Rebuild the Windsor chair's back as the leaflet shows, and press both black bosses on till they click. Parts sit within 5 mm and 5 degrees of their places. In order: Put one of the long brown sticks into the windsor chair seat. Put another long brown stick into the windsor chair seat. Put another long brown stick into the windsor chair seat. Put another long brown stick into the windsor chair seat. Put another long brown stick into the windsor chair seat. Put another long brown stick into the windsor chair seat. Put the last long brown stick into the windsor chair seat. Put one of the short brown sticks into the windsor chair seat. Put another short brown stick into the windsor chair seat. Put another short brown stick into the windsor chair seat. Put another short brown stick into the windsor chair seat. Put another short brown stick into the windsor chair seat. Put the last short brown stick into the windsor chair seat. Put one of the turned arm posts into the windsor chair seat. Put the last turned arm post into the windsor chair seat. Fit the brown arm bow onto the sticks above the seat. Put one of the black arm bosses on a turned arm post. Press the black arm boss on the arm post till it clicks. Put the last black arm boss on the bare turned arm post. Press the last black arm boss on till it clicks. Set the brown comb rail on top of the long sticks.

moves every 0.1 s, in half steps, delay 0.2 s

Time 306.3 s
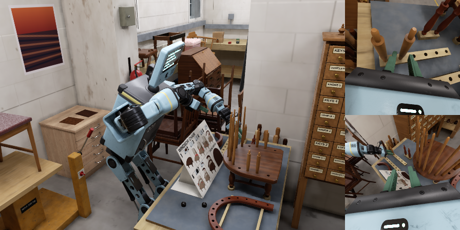C522 R543643606571558541549501413031e457618523 L622733688553566446429499429030e545661765

L504502495
hold
L500500500500500500470
hold
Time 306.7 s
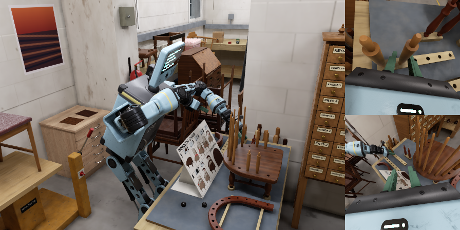C522 R542643606571558541549501413031e457618523 L624735687553566447430499429030e548661763

hold
hold
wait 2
L500476500
L497450501
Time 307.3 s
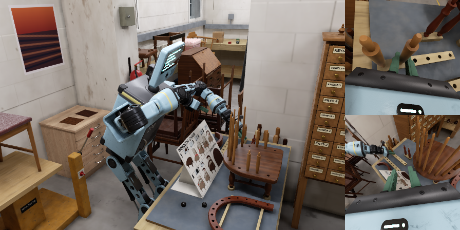C522 R543643606571558541549501413031e457618523 L624735687553566447430499429016e548661763

L489426500501502498500
L478412500501504498500
L470404500500506500500
L460400498500508500500
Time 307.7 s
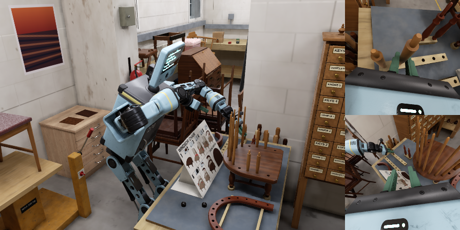C522 R543643606571558541549501413031e457618523 L623725686553566447429500429016e545657766

L453400493500510500500
L450404485502512501500
L444410472502512501500e486482513
L440418462500512500500e495480507
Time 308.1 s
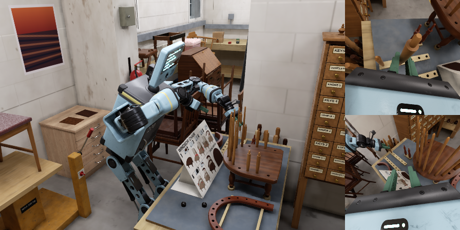C522 R543643606571558541550501413031e457618523 L615703686551565444426500433016e538653773

L437424449500514500500e503480497
L435432442500516500500
L435434438500518500500
L433436437499516502500
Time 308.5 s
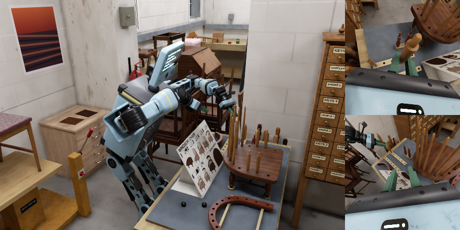C522 R542643606571558541549501413031e457618523 L603685677545566440420500440016e536649775

L433436437499516502500
R500500500 L433438437500516500500
L433442433498516499500e526458463
L435450429500516500500e531458457
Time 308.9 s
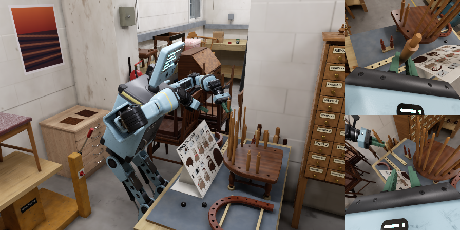C522 R543643606571558541549501413031e457618523 L588670663537566434413499451016e540645770

L439462424500516500500e534460449
L440478420500516500500
L445492418500514500500
L447498415500514500500
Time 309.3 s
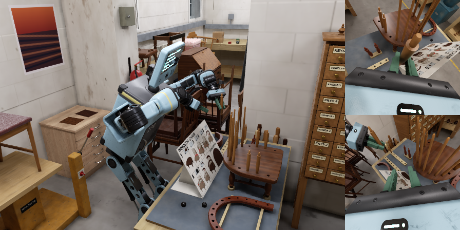C522 R542643606571558541549501413031e457618524 L574659647529565430408500462016e547636760

L449502415497514501500e531470422
L449504415498514499500
L449502415500512500500
L451504416500512500500
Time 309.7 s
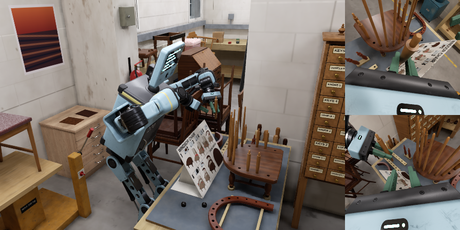C522 R543643606571558541549501413031e457618524 L563658628521565427404499472016e555629745

L460504431498512499500e513484429
L469502450498508499500
L484498476500504500500
hold
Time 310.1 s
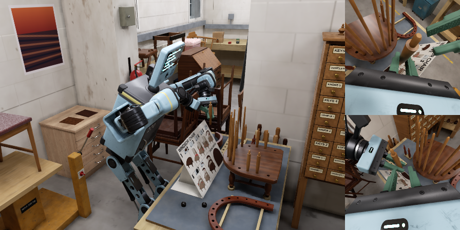C522 R543643606571558541549501413031e457618523 L552659609514565425402500482016e560624724

hold
hold
hold
hold
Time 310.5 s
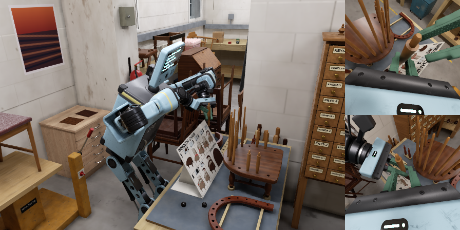C522 R543643606571558541549501413031e457618524 L551659607513565425401499483016e560624723

hold
R517502511498500499500
R534504523
R540506528498500499500e541484526
R535504526
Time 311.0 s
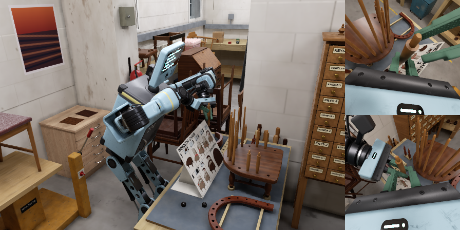C522 R546644609571558540549500413031e461617526 L551659607513565425401500483016e560624723

R520500515499500497500
hold
hold
R500500500500500500470
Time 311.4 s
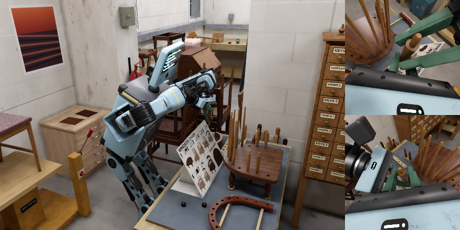C522 R551644612571557540549499413031e466615529 L551659607513565425401500483016e560624723

hold
hold
hold
hold
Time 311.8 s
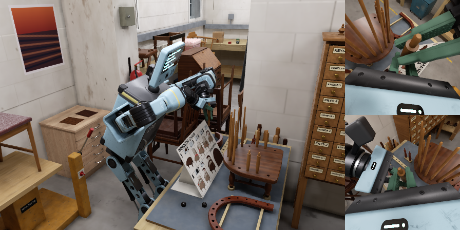C522 R551644612571557540549499413017e466615529 L551659607513565425401500483016e560624723

hold
L500500500500500500514
hold
hold
hold
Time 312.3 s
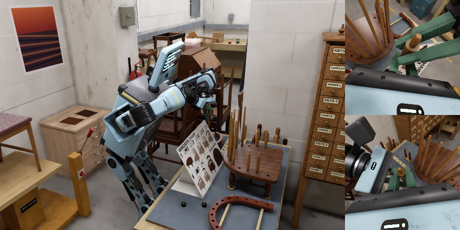C522 R551644612571557540549499413017e466615529 L551659607513565425401500483030e560624723

L497500512
L494502534
L498502560500498500500
L510502578500494500500
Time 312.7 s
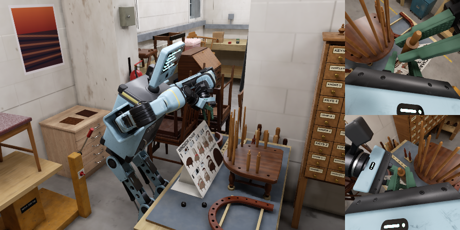C522 R551644612571557540549499413017e466615529 L550659609513565425401500483030e560624724

L525504589499488502500e474518593
L541506593499484502500e467524594
R497500488500502500500 L552506593500480500500e463532593
R490500463500504500500 L558508594500480500500e457538591
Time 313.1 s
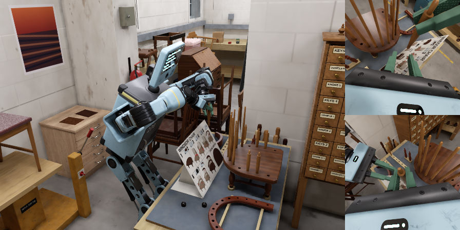C522 R551644612571557540549499413017e466615529 L555660630519565426403499475030e554629746

R482498436500506500500 L556508593500480500500e452538582
R475496411502510501500 L554506592502480501500e451540575
R472496397502512501500 L554506592502480501500e448538567
R470496392499512502500 L556508593502480501500
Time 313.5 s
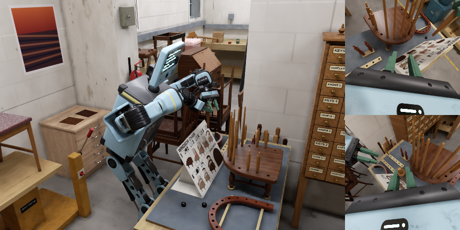C522 R548644602573557537546499411017e460617525 L566661648528565429408499462030e547635761

R475498394499510502500 L556506593501480498500
R485500392 L557506596500478500500
R504506398e454532485 L558506594500478500500
R528512408499492502500 L556508593500480500500
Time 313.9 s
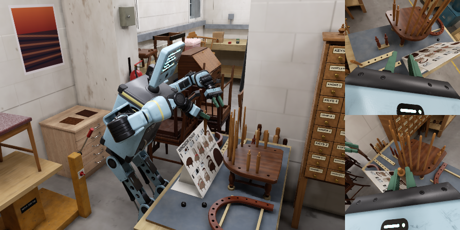C522 R542643576575557532539500408017e439629515 L579663672540565435416499446030e532647777

R545512424500486500500 L559512592500480500500
R549514445500484500500 L562518589502480501500
R557522459498484499500 L564530579502482501500
R568538462498482499500 L565548567500486500500
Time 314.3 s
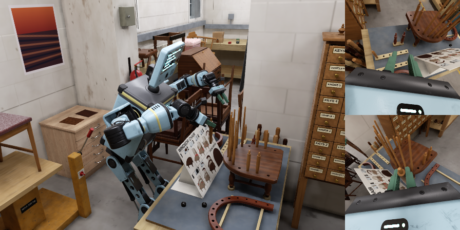C522 R549645560572558538546501411016e439633514 L590665690548565441423499436030e523652783

R577556467500484500500 L565566547500492500500
R577570478500490500500 L564580527500496500500
R573578492e560524512 L560586512
R569580501 L558588507
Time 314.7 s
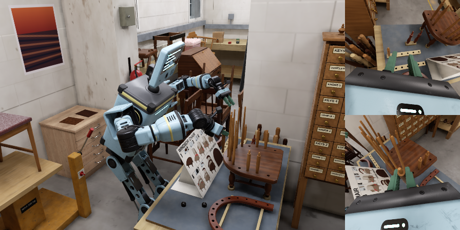C522 R566657552567558547557501418016e455640516 L605679704553566446429499429030e520654785

R561574509 L553588503
R555560514 L549588497
R547542522 L540586493e540496478
R539530525 L531584489e540494478
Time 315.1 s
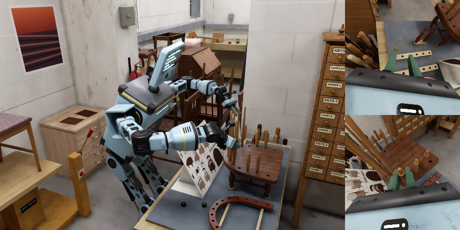C522 R579671554567558547557501418016e465644519 L616697705553566446429499429030e525654782

R527518518 L524572489
R510512507500500500500 L519560491
L512540492
hold
